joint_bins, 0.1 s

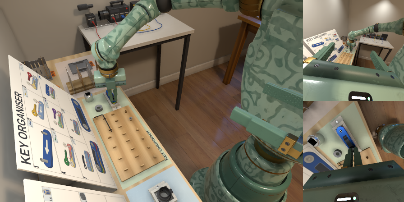R joints 67 66 -83 86 103 -83 -26, 452 -444 45, 0 0 -100, -95 31 0, 6. L joints 22 28 -20 143 -120 65 -42, 341 17 354, 21 -97 -7, -97 -21 -12, 110. Torso joints 367. Base. Camera 613 134 577, -37 -63 -69, -87 50 1

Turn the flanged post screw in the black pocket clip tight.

129 128 127 128 128 128 162 0 128 128 128 128 128 128 128 255 128 128 128 128
